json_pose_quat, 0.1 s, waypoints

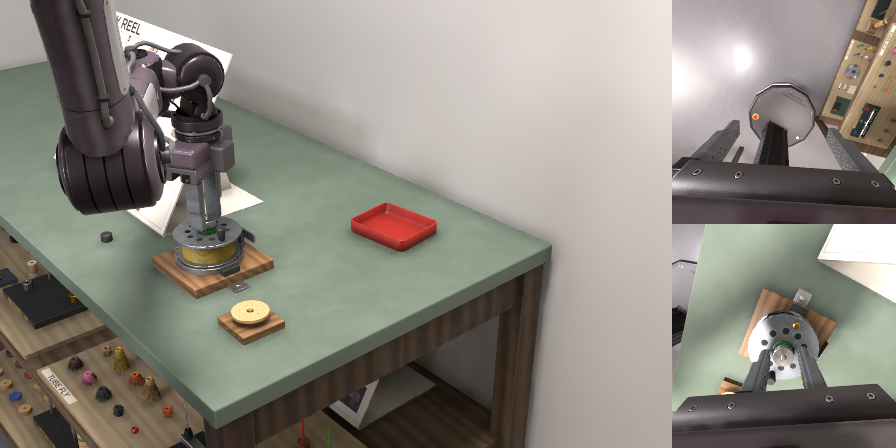R 362 -415 86, 0 1 -100, 69 -72 -1, 34. L 271 142 191, 0 0 -100, 42 -91 0, 110. Base. Camera -707 -124 623, 81 -37 -45, -43 -90 -2
{"right": {"position": [0.362, -0.415, 0.086], "rotation": [0.003, -0.927, -0.374, 0.000], "gripper": 0.034}, "left": {"position": [0.271, 0.142, 0.191], "rotation": [0.002, 0.977, 0.215, -0.001], "gripper": 0.110}, "base": [0.000, 0.000, 0.000]}

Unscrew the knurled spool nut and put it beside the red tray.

{"right": {"position": [0.361, -0.414, 0.086], "rotation": [0.003, -0.988, -0.156, 0.000]}, "left": {"position": [0.272, 0.142, 0.191], "rotation": [0.001, 0.977, 0.213, -0.002]}}
